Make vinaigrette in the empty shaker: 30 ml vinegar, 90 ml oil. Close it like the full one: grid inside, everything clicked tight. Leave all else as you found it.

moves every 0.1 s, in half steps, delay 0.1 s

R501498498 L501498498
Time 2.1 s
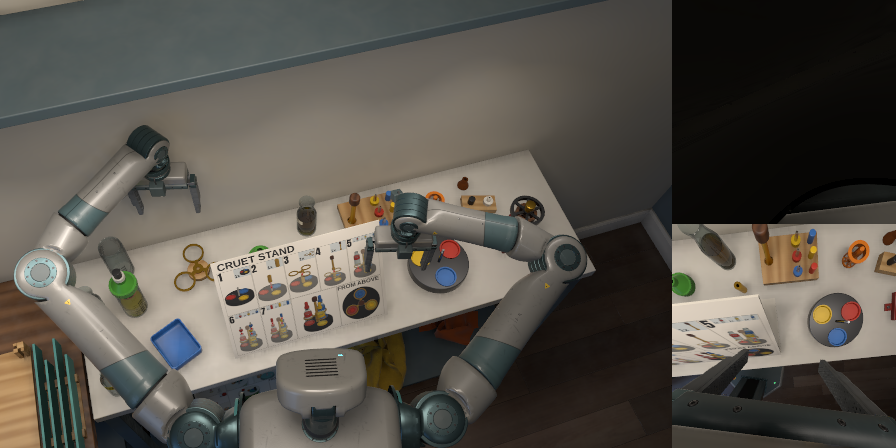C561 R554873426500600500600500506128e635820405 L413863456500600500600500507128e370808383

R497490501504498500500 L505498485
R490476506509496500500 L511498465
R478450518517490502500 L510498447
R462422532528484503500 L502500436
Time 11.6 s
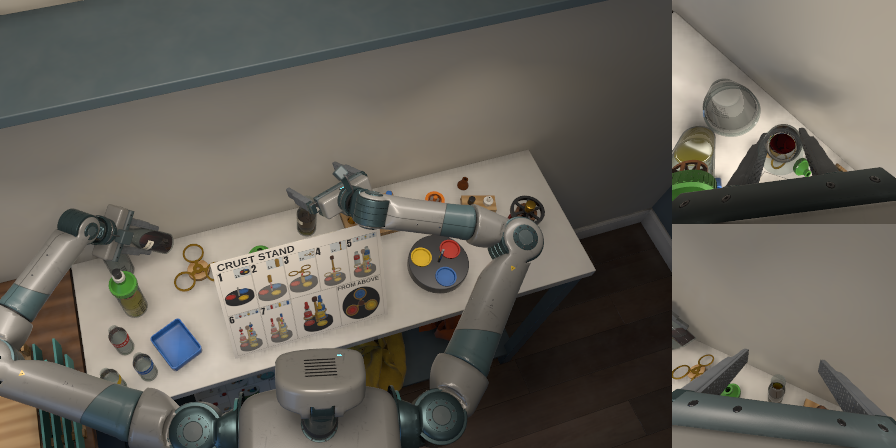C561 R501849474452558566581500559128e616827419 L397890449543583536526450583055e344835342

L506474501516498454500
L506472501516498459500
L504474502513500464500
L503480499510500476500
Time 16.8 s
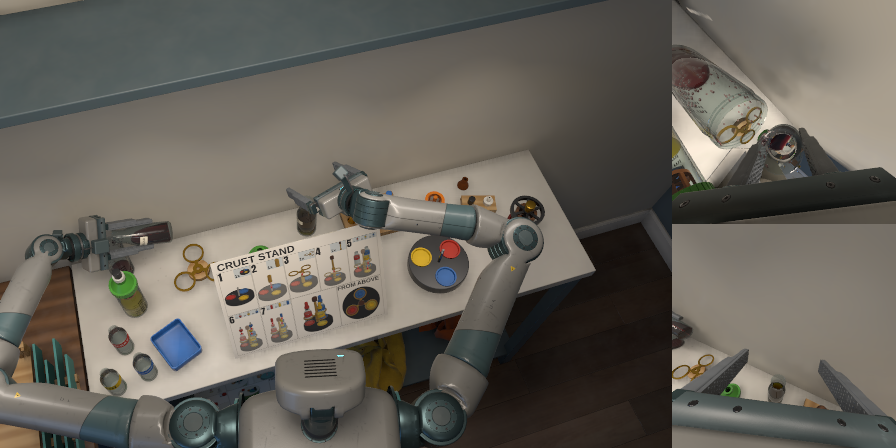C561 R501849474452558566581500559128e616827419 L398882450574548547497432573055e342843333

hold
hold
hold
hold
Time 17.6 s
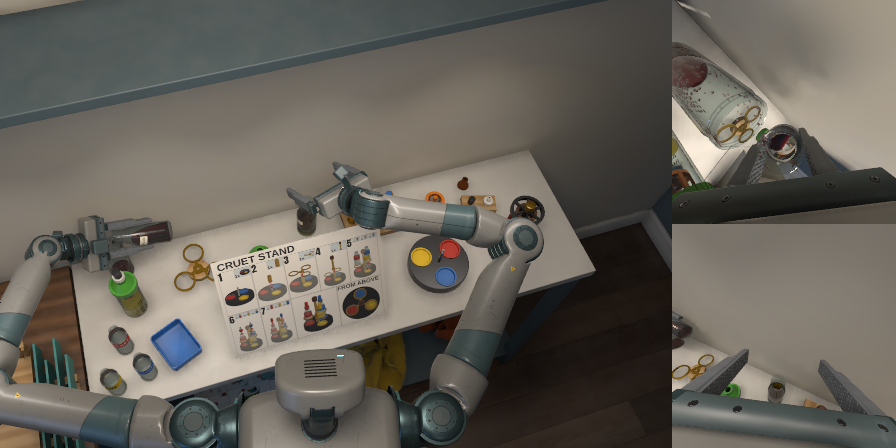C561 R501849474452558566581500559128e616827419 L399880450577543548493431572055e342843332

L501472498510500471500
L501480498507500481500
hold
hold
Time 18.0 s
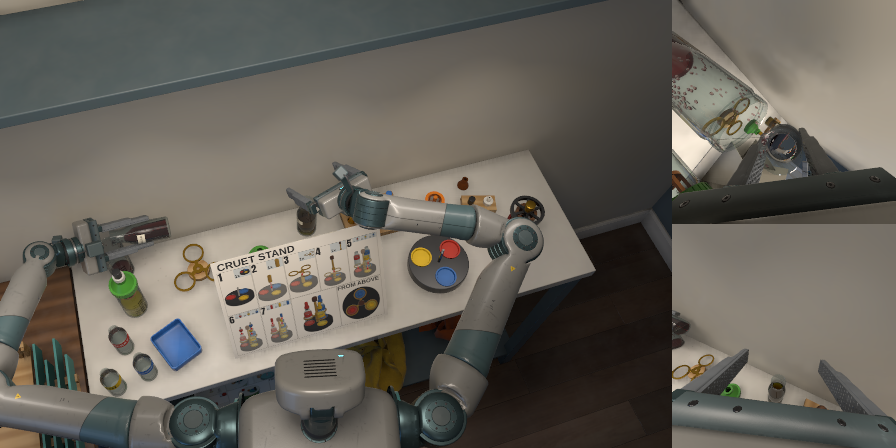C561 R501849474452558566581500559128e616827419 L398877450582530549484430569055e342845332

hold
hold
hold
hold
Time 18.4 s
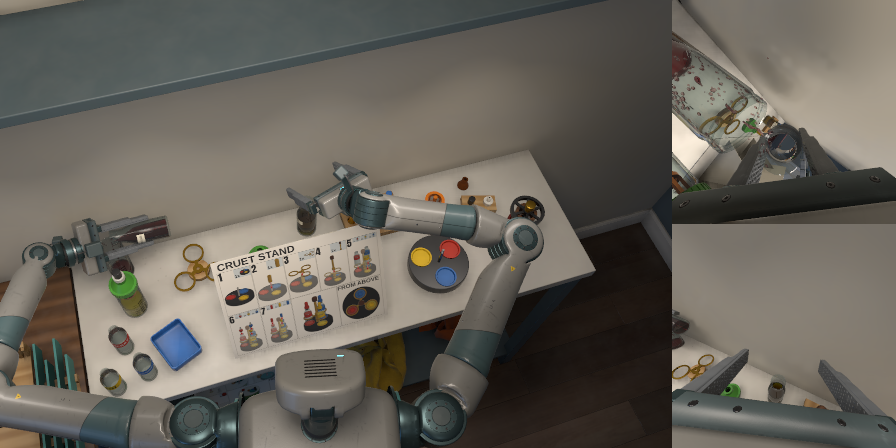C561 R501849474452558566581500559128e616827419 L398877450582528550483429569055e342845332

L504500497498500504500
L504504497497500510500
L503510499496500518500
L503514499493500523500
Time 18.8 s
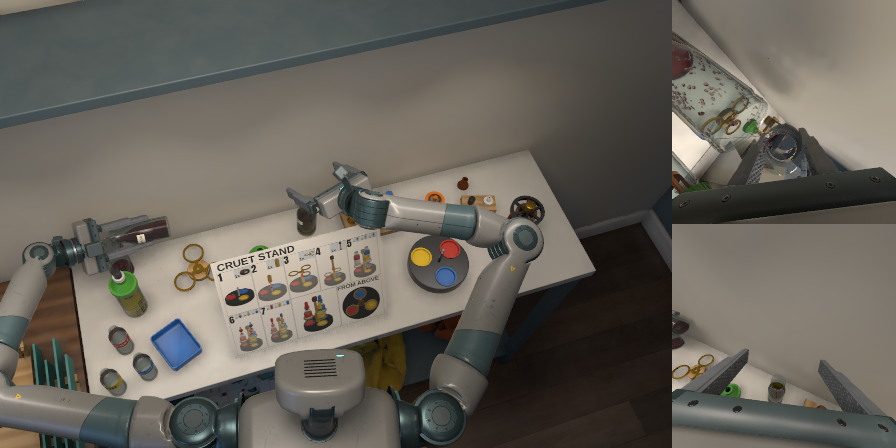C561 R501849474452558566581500559128e616827419 L399878450581531549485430570055e342844332

L503516499493500523500
L502514496491500522500
L502510496494500517500
L501506498496500512500
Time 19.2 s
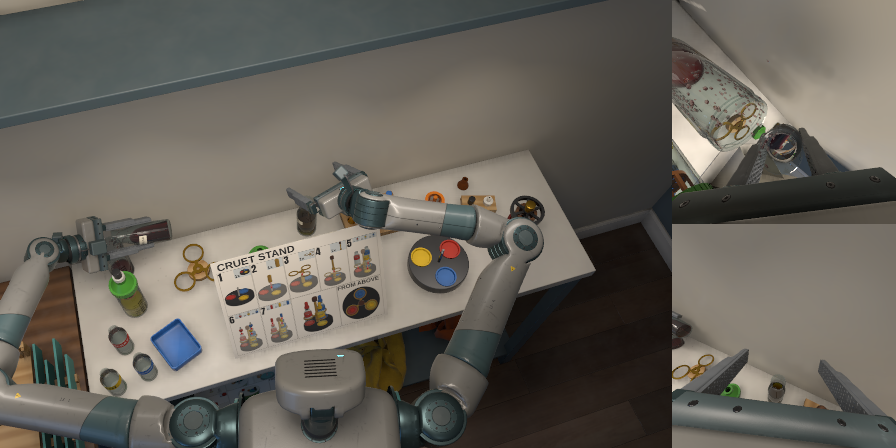C561 R501849474452558566581500559128e616827419 L399880450577542548493431572055e342844333

L501502498
L501498498500500504500
hold
hold
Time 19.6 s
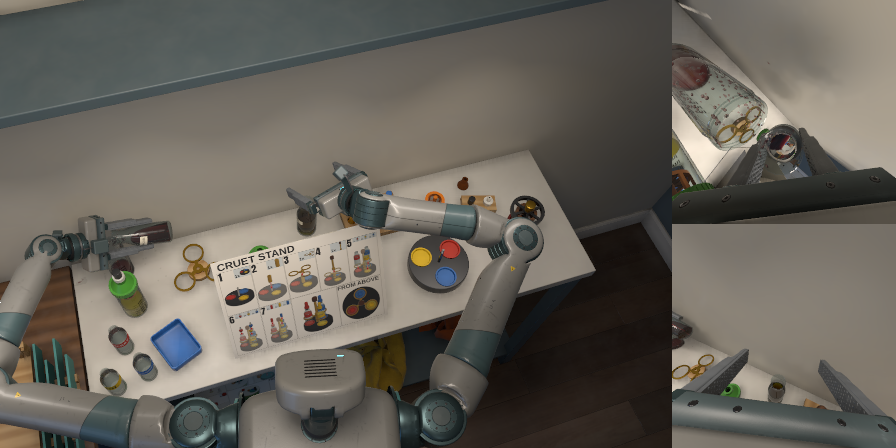C561 R501849474452558566581500559128e616827419 L398882450575547547496432573055e342843333

hold
hold
hold
hold
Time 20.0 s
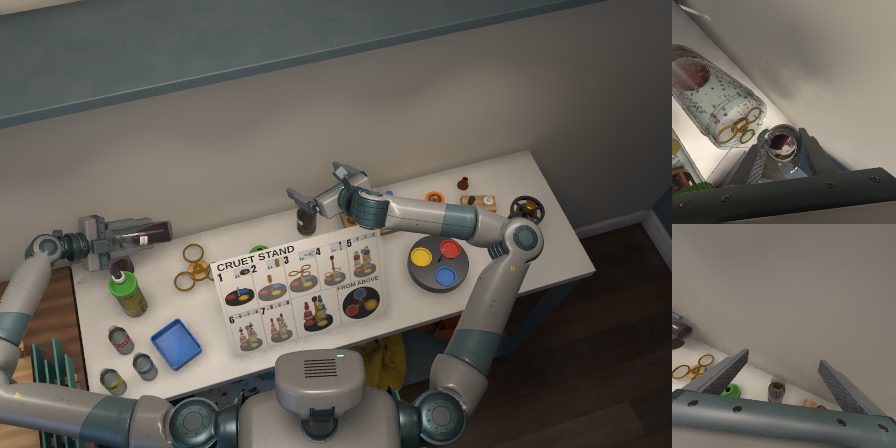C561 R501849474452558566581500559128e616827419 L398881450574547547497432573055e342843333

hold
hold
hold
L502504496497500510500
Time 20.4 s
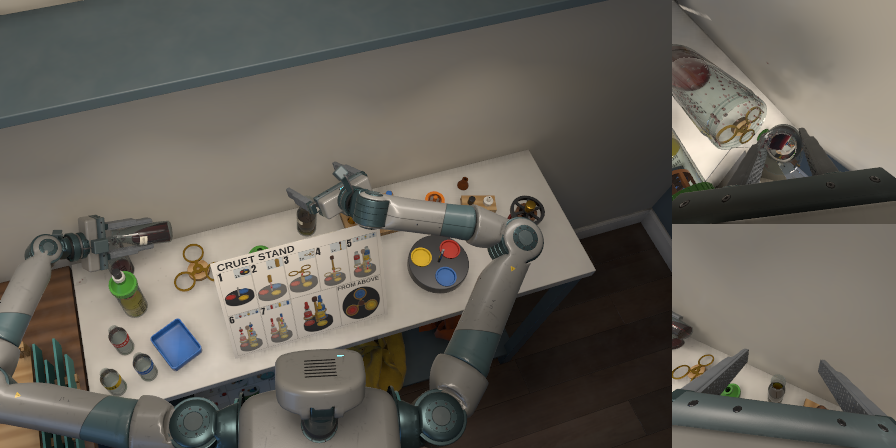C561 R501849474452558566581500559128e616827419 L398881450574547547497432573055e342843333

L502512496493500519500
L502518496489500530500
L500522496488500539500
L497522496487500545500
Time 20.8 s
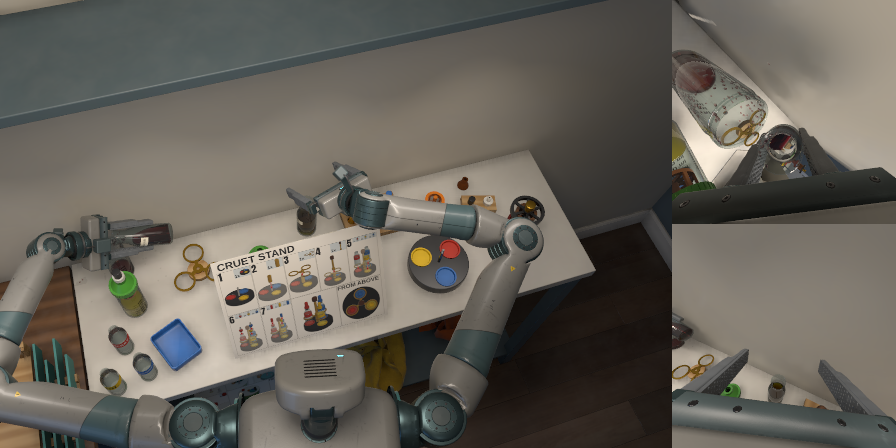C561 R501849474452558566581500559128e616827419 L398884450570555545502434575055e342842334

L497520496486500547500
L495518497486498547500
L495516497486498547500
L495514497487500545500
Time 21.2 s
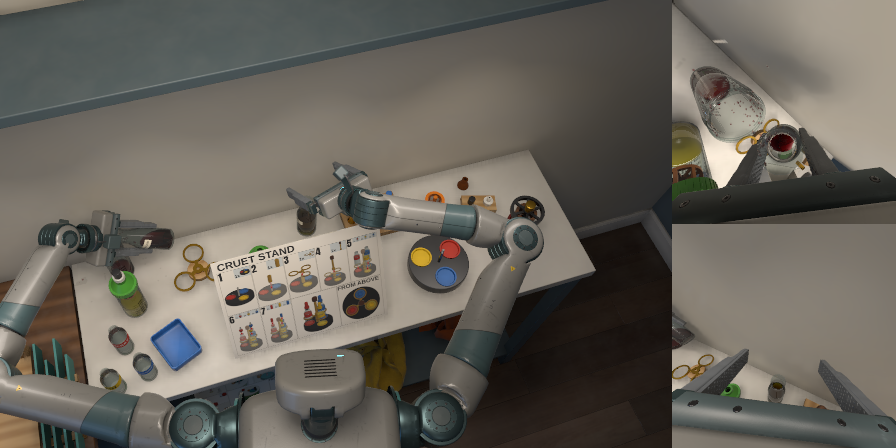C561 R501849474452558566581500559128e616827419 L398888449554574540518443580055e343840339

L496510498487500545500
L497508496485500544500
L499502497487500540500e518472558
L507494499491500531500
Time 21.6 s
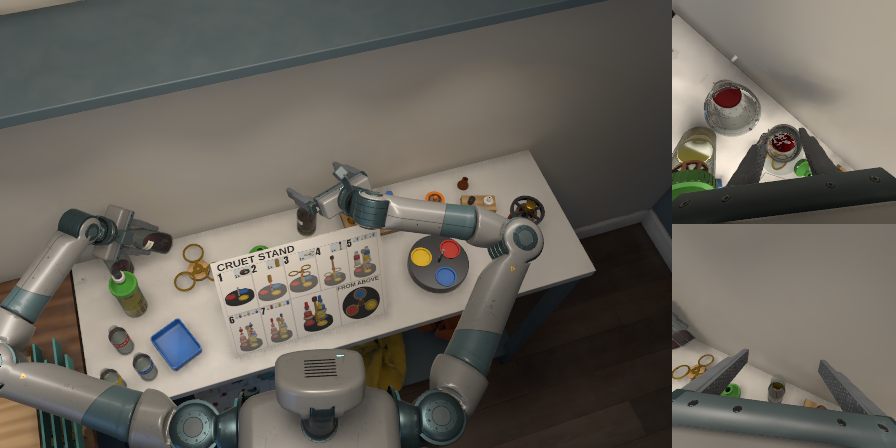C561 R501849474452558566581500559128e616827419 L397890449534588534530456584055e345837346

L514484498495500520500
L518468491
L517450484499500506500
L512442479502504505500
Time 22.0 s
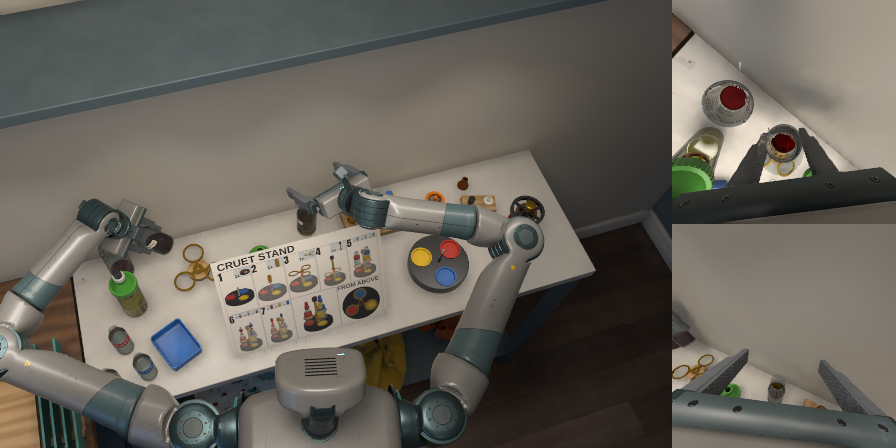C561 R501849474452558566581500559128e616826419 L398888449521593530536464586055e347833352

L506442478503508508500
L494440475504514515500
L484432470503522521500
L466424461506532529500
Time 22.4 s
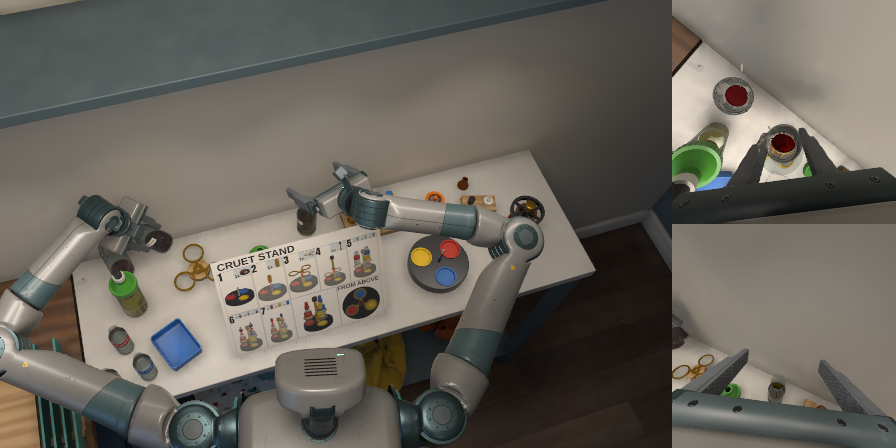C561 R501849474452558566581500559128e616826419 L398879446517594530542465584055e347830351

L448416456507542535500
L429420454506548537500
L412430452506554538500
L399446452505558536500
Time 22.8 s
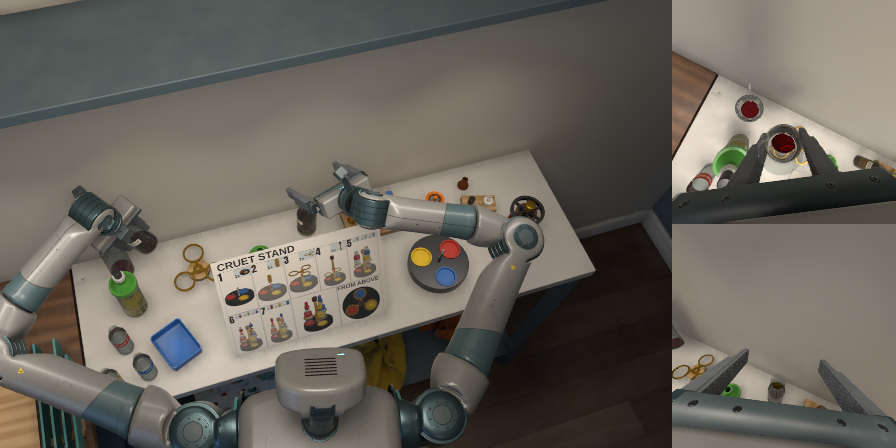C561 R501849474452558566581500559128e616826419 L390867439507595531566472570055e345828346

L392462453504560533500
L387482453503562530500
L389498454502564528500
L397516451501566525500
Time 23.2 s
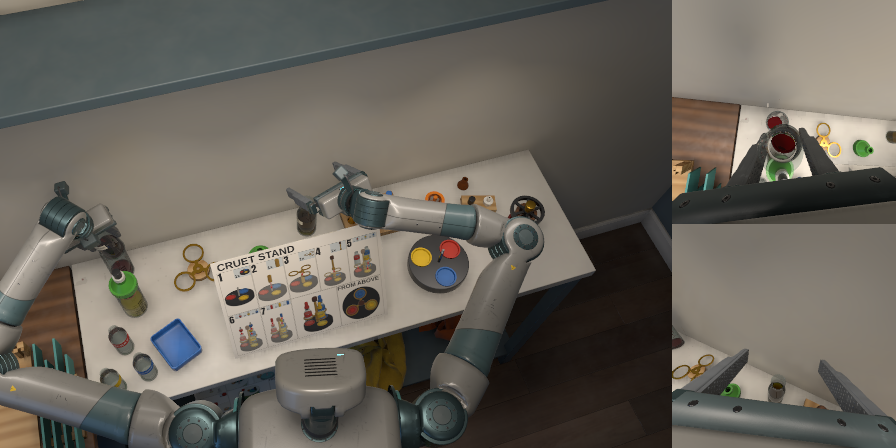C561 R501849474452558566581500559128e616826419 L375862433501595532586483547055e343829339

L407534450501566521500
L425556448500568518500
L447576445500568513500
L476596441499568511500
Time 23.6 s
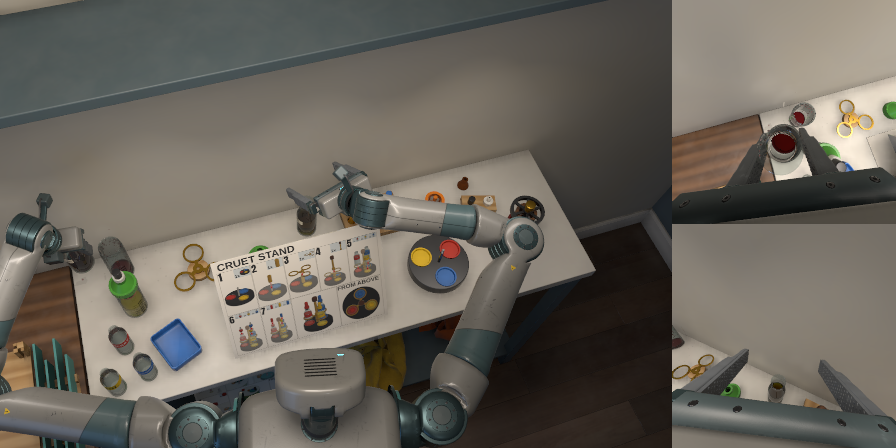C561 R501849474452558566581500559128e617827419 L358869425502595532600495508055e341835323

L499610439501564507500e499534426
L520620441500560504500e500532433
Re496504503 L534620445501552503500e501530445
R504496497502500501500 L538608454499544502500
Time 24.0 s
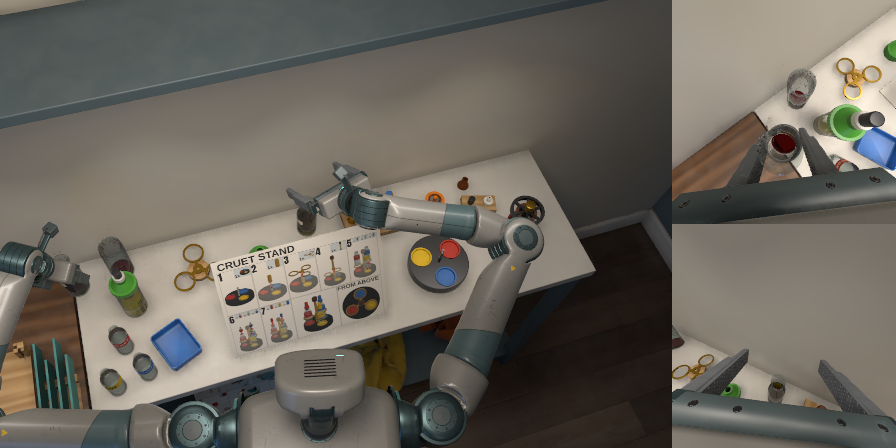C561 R501850474452558566581500559128e617827419 L356884417508595530597499477055e341839314

L536594464500534500500
L531578473500522500500
L523562480500514500500
L516546486
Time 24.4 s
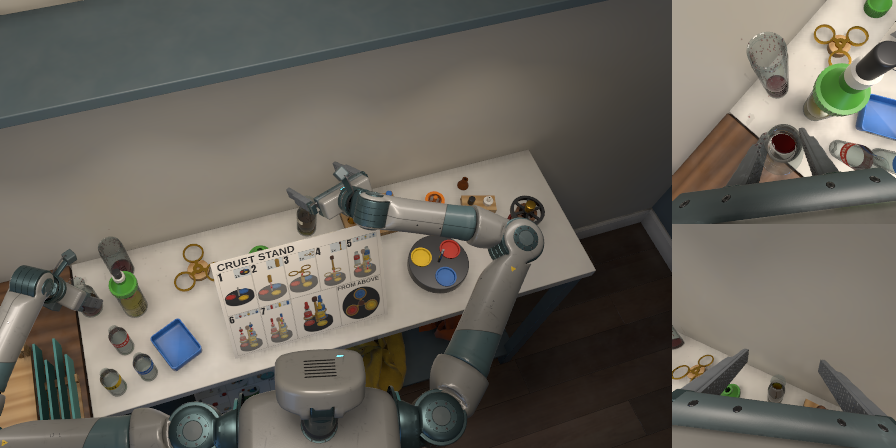C561 R501849474452557566581500559128e617827419 L362902410514595528590500457055e341842307

L512534490
L507520495
hold
hold
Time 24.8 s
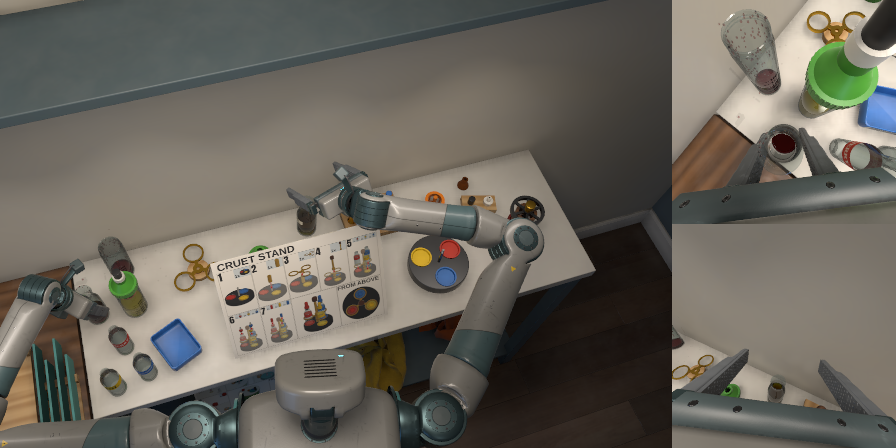C561 R501849474452557566581500559128e617827419 L364908409514595527589500455055e341843306

hold
hold
R522476500 L503498499500500500524
R547452501 L502494496
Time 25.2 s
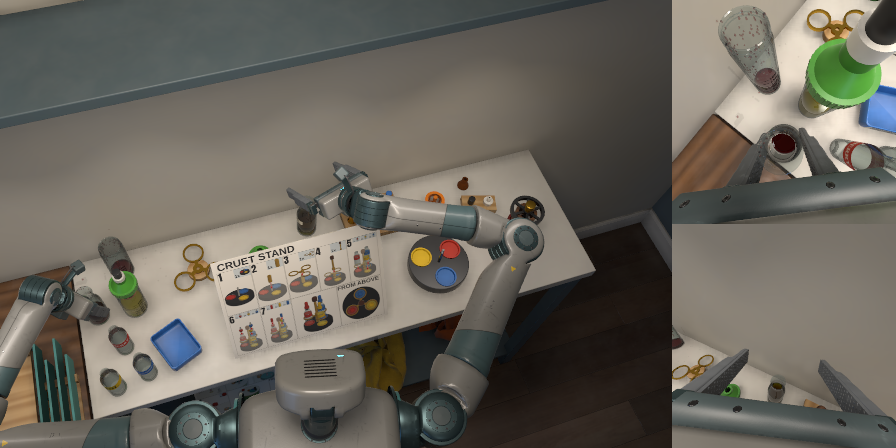C561 R501849474452557566581500559128e617827419 L364909409514595527589500455056e341843306

R574424503 L500478491
R589408504 L496456485
R598398504 L493432479
R600394505 L490412475
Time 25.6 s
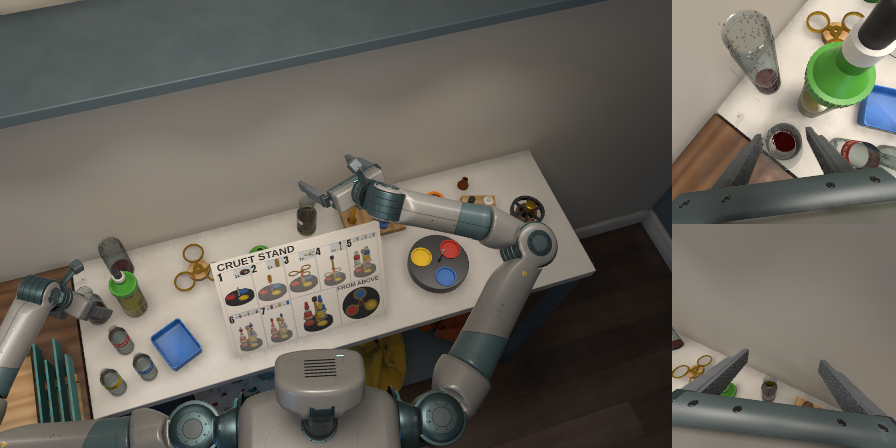C561 R512838475452557566581500559128e626821412 L363905408514595527589500455079e341843305

R599392502 L487392471
R599390502 L486378469e503504495
R599392502 L487370471
R599394502e541464453 L489370477500498500525
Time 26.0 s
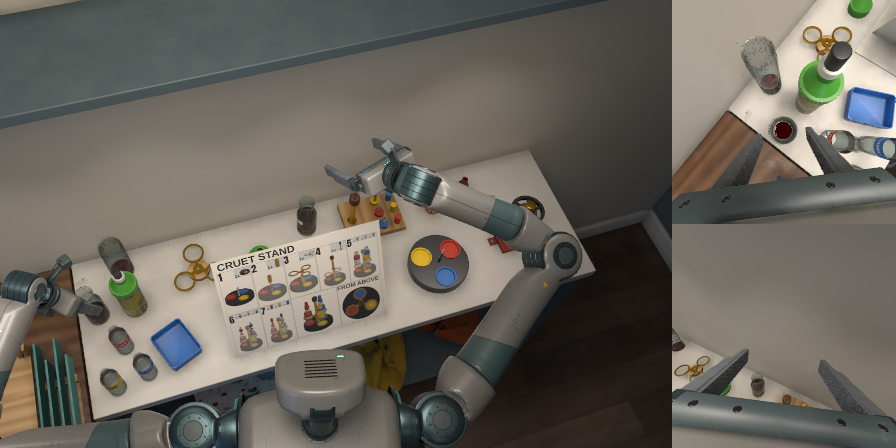C561 R528821476452557566581500559128e635816404 L361888404514595528589500455079e342843303

R593404501 L492376489499488502500
R578418500 L495388506497478501500
R554446500 L501410538495462502500
R530470499 L506438570495450502500
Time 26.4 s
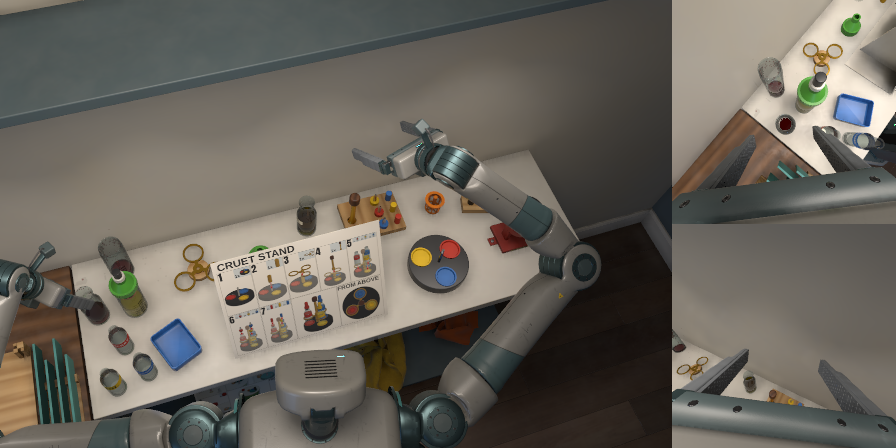C561 R540808476452557566581500559128e639812399 L359871402513595528591500459104e341841306

L516472599495444502500
L525502613495442502500
L535520606495450502500
L543530593497460501500e513472596
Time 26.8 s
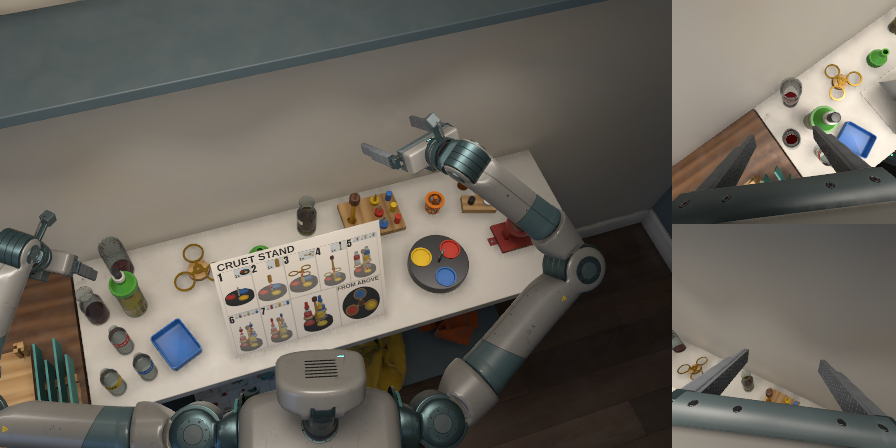C561 R544805476452557566581500559128e640811398 L361865418503596527600499490104e341834327

L551534577499474502500e513482582
L555536565e513488569
L552544552e512494557
L546550543
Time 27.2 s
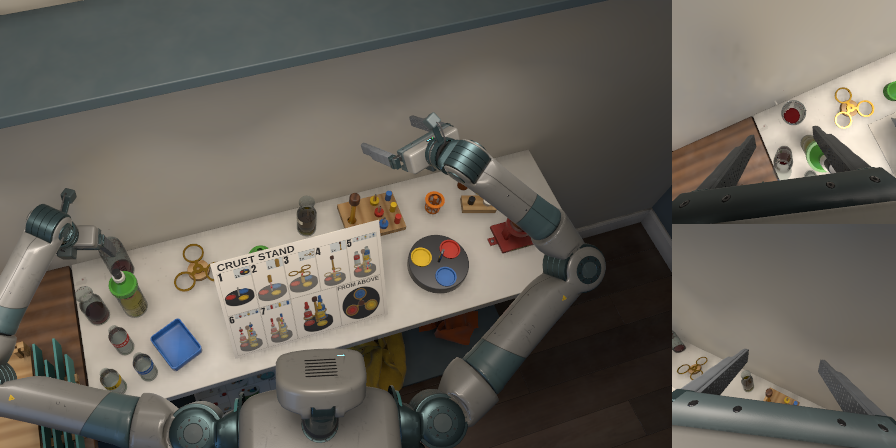C561 R544804476452557566581500559128e640811398 L368870430499597525600500505104e343832336

L531538528
hold
L507506504
hold
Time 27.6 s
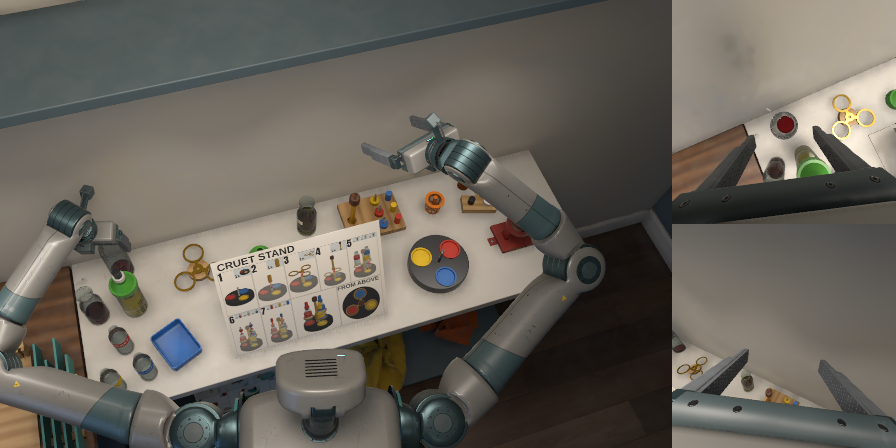C561 R544804476452557566581500559128e640811398 L373877436498597526600500505104e344832342

hold
hold
hold
hold
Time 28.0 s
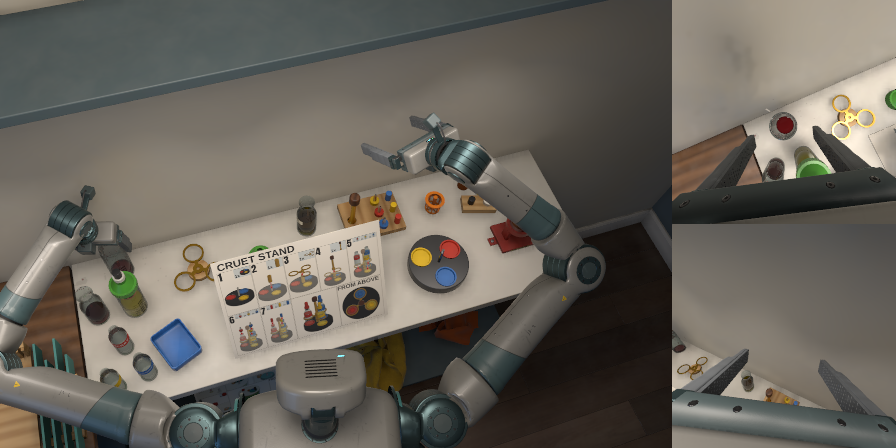C561 R544804476452557566581500559128e640811398 L373877436498597526600500505104e344832342

L500520504
L499546511
L500574518
L500588522
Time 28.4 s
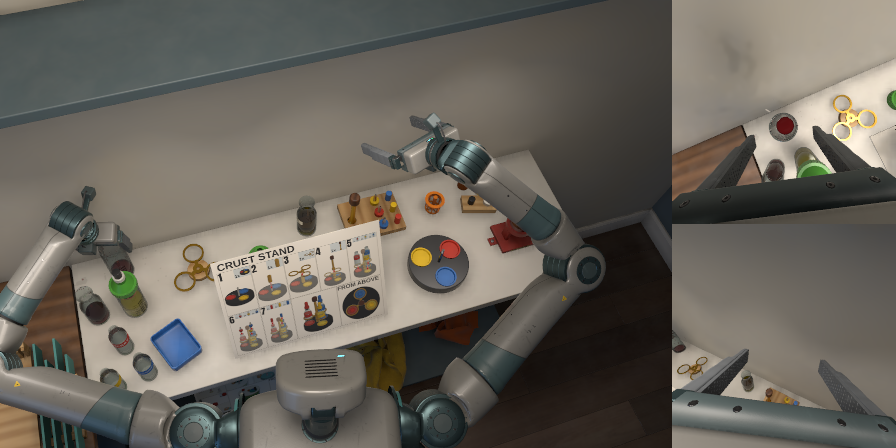C561 R544804476452557566581500559128e640811398 L373881437499597526600500505104e344834342

L501584521
L500572518
L501554512
L501538507
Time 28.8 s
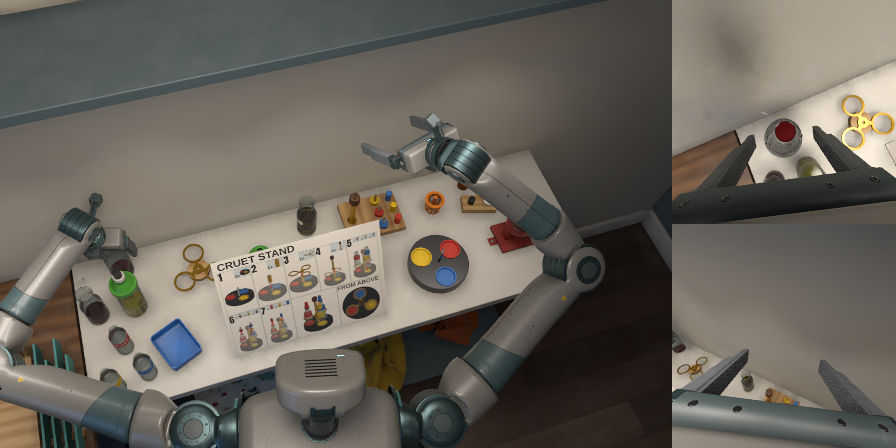C561 R544805476452557566581500559128e640811398 L373893440499597525600500505104e344836344

L500522504
L501510503
hold
L503500499500498500460
